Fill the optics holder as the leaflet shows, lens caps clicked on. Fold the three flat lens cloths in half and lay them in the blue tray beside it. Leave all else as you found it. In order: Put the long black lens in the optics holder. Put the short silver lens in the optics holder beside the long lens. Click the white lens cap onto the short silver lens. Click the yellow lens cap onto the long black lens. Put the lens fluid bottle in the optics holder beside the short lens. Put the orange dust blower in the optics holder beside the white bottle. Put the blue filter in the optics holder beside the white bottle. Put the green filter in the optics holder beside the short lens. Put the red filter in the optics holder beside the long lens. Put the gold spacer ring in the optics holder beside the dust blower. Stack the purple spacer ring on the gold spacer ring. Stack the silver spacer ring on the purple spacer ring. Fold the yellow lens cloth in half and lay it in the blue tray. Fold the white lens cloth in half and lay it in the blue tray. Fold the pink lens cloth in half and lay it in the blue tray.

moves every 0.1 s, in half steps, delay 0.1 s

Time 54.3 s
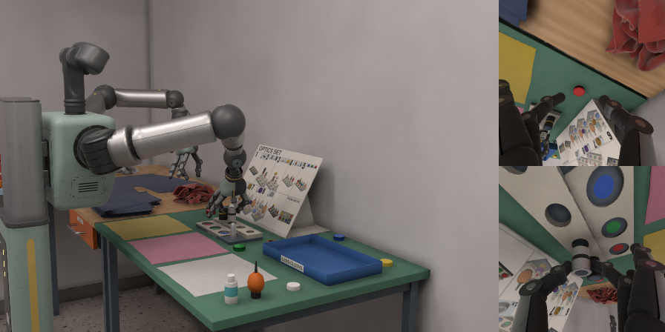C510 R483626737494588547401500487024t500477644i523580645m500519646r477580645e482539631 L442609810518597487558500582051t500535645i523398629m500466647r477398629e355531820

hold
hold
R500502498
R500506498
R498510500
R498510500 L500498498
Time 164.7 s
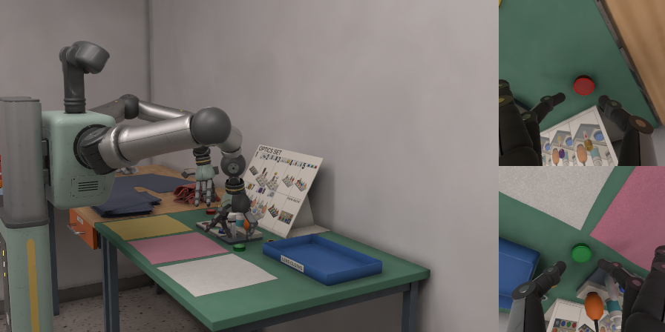C510 R490632680506598516410499543048t500466645i523603629m500532646r477602629e473538598 L461632795516599496521501598051t500535645i523398629m500466647r477398629e379540814

hold
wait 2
R496498501 L496498503
hold
hold
R498498500
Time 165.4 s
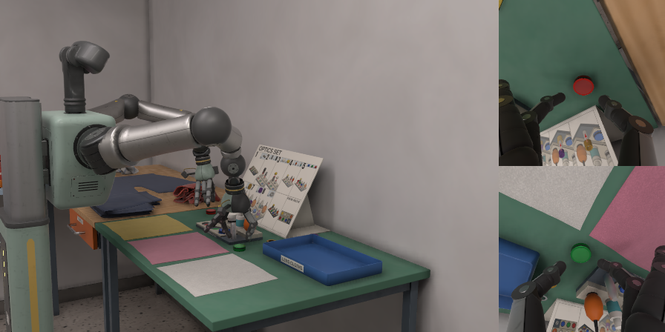C510 R490632680506598516410499543048t500466645i523603629m500532646r477602629e473538598 L461632795517599495521501598051t500535645i523398629m500466647r477398629e379540814

hold
L498500498
R498500500 L498502498
R498502500 L498504500
R500506500 L500508500
R500510502 L500512500
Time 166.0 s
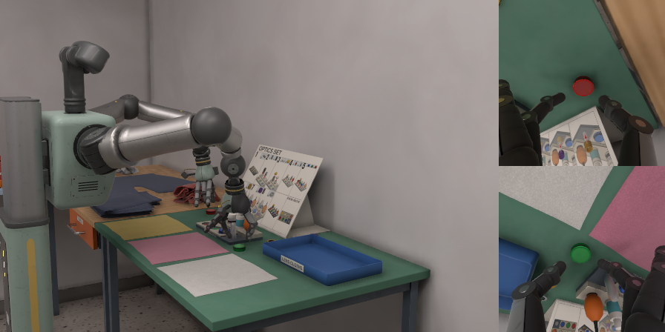C510 R490633680506598516410499543048t500466645i523603629m500532646r477602629e474539599 L461633795517599495521501598051t500535645i523398629m500466647r477398629e379541814

R500514502 L498514500
R500514502 L498516502
R500514500 L498516502
R498514500 L498514502
R498512500 L498514500e506502497
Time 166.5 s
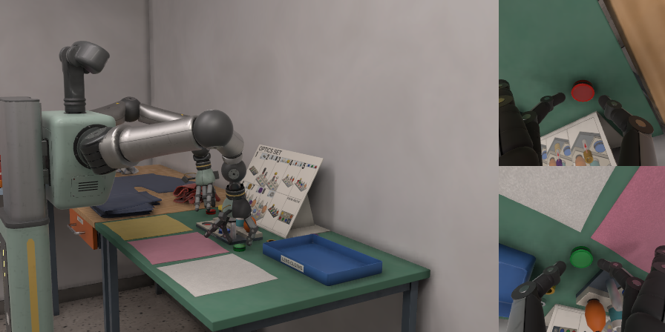C510 R490637681506598516410499543048t500466645i523603629m500532646r477602629e475540600 L461637795516599495521501598051t500535645i523398629m500466647r477398629e380543814

R498510500 L498514500
R498510500 L498510498
R498508500 L498508500
R498506500 L498506500
hold
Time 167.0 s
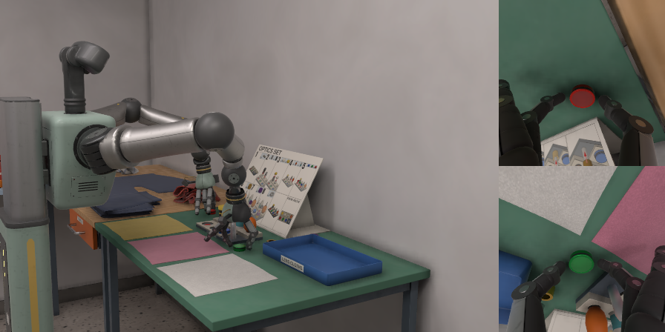C510 R490640681506598516410499543048t500466645i523603629m500532646r477602629e475542600 L461641795516599495521501598051t500535645i523398629m500466647r477398629e381544814

R498500498 L498500498
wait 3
Rt500504500m500497500 Lt500497500m500504500
Rt500505500m500495500 Lt500495500m500505500
Rt500505500 Lm500505500
Rt500505500m500495500 Lt500495500m500505500
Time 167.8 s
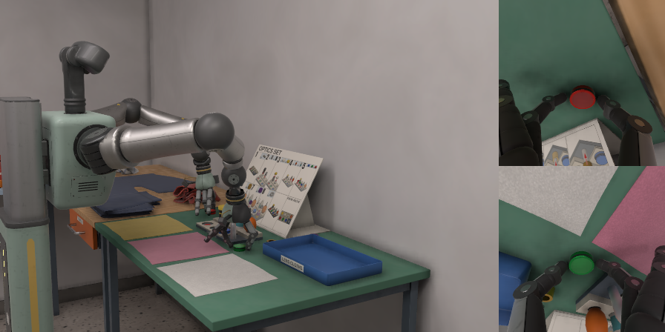C510 R490640681506598516410499543041t500470645i523603629m500528646r477602629e475542600 L461641795517599495521501598044t500532645i523398629m500470647r477398629e381544814

Rt500505500m500495500 Lt500495500m500505500
Rt500502500 Lt500495500m500505500
Rt500503499i500499501m500496499 Lt500495500m500505500
Rt500506498i500495504m500491497r500497502 Lt500498499m500503499
Rt500509497i500494505m500487496r500494505 Lt500495499i500502502m500508498r500503502
Ri500494505r500494505 Lt500492498i500506505m500513496r500506505
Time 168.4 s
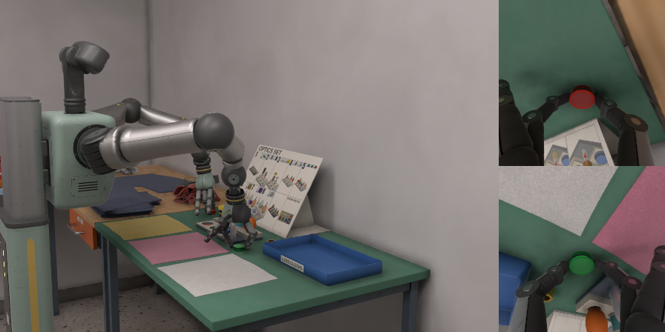C510 R490640681506598516410499543035t500472645i523600631m500525646r477600631e475542600 L461641795517599495521501598037t500529645i523398629m500474647r477398629e381544814

Rt500509498i500494505m500487497r500494505 Lt500491498i500506505m500513496r500506505
Ri500494505r500494505 Lt500490497i500506505m500514496r500506505
Ri500493505r500493505 Li500506505m500513496r500506505
Ri500493504m500487496r500494504 Li500506505r500507505
Lt500491498i500506504r500507504
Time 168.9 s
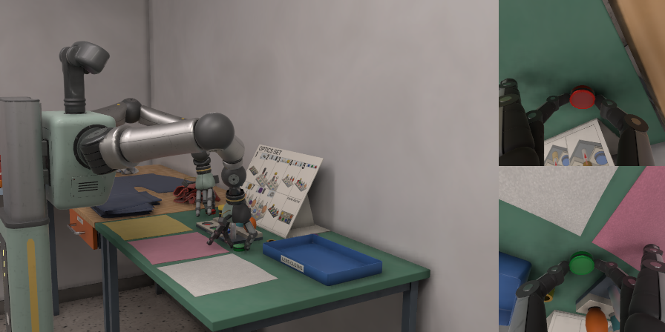C510 R490640681506598516410499543035t500473645i523591639m500525646r477591639e475542600 L461641795517599495521501598035t500528645i523406636m500476646r477407637e381544814

Ri500495503r500496502 Lr500506504
Ri500493504r500496502 Li500503502r500507504
R498490498r500496502 Li500504502r500507504
R496478499r500495502 Li500504502r500504502
R490468500 Li500503502r500503501
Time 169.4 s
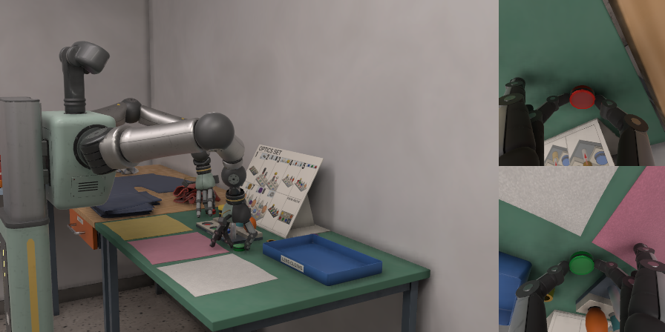C510 R490639681506598516409499543035t500473645i523581644m500525646r477584642e475541600 L461641795516599495521501598035t500528645i523414641m500476646r477417643e381544814

R484466503i500498501r500495502 Li500504502r500503501
R477464508e497476509
R466464516 Li500502501r500503501
R455464524 Li500502501
R449466531
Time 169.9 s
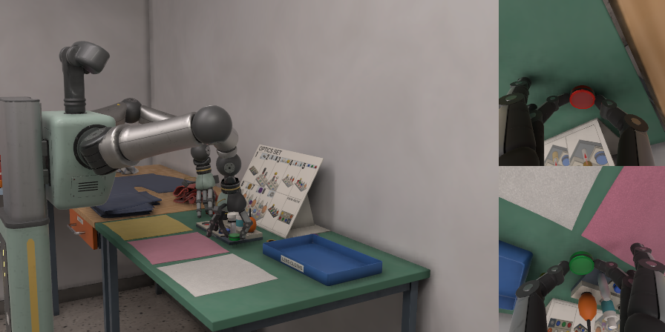C510 R484630683507598517410499543035t500473645i523580645m500525646r477579644e474536601 L461641795517599495521501598035t500528645i523418643m500476646r477422645e381544814

R450472541
R454478551
R459486556
R464492561e513476575
R469496566
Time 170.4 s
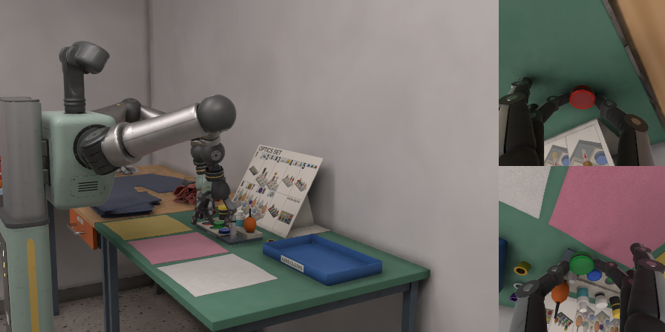C510 R472624696507598516410499543035t500473645i523579645m500525646r477579644e477529616 L461641795517599495521501598035t500528645i523419644m500476646r477422645e381544814

R473498570
R479500568
R489502567
R499504563
R502506560
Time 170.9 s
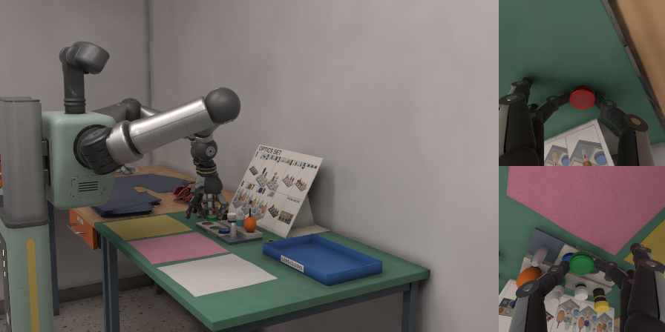C510 R467625714507599516410499543035t500473645i523579645m500525646r477579644e479528637 L461641795517599495521501598035t500528645i523419644m500476646r477422645e381544814

R503508554
R504512546e498504549
R504518536
R504522526
R502524514
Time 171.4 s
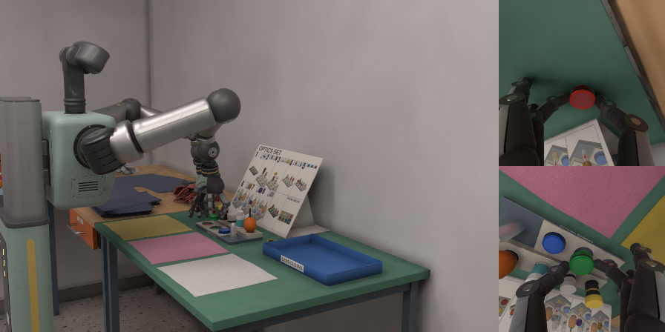C510 R468629727506599516410499543035t500473645i523579645m500525646r477579644e479530649 L461641795517599495521501598035t500528645i523419644m500476646r477422645e381544814

R501522506
R500518502
R500512500
R498506500
hold
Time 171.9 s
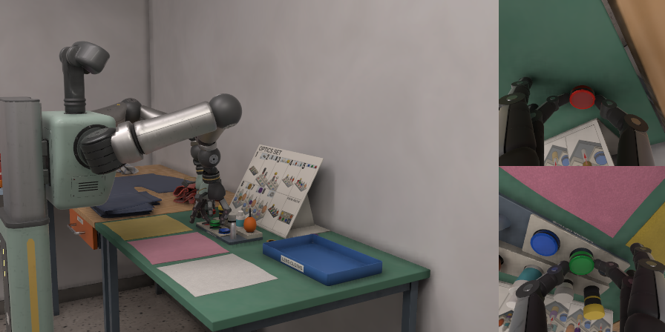C510 R469634729507598516410499543035t500473645i523579645m500525646r477579644e480533651 L461641795517599495521501598035t500528645i523419644m500476646r477422645e381544814

hold
R500498498
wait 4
R500498498
hold
hold
R500502498
R500506498
R498506500
